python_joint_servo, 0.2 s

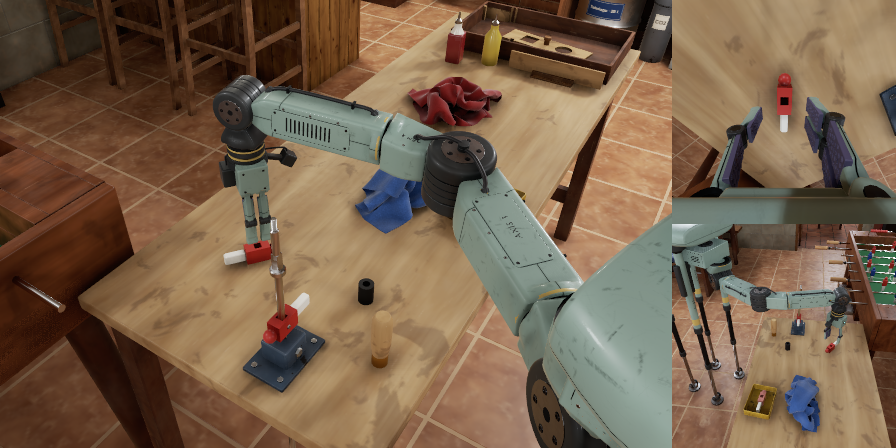R joints 27 96 -90 59 95 -93 -42, 884 34 89, 0 0 -100, -96 27 0, 55. Torso joints 618. Base. Camera 96 417 806, 62 -45 -64, -58 -81 0
arm.servo_j([0.465, 1.675, -1.576, 1.027, 1.667, -1.620, -0.737])
arm.gripper.move(0.055)
torso.move(0.618)
base.move(0.000, 0.000, 0.000)

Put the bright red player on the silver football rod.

arm.servo_j([0.468, 1.667, -1.578, 1.031, 1.662, -1.614, -0.737])
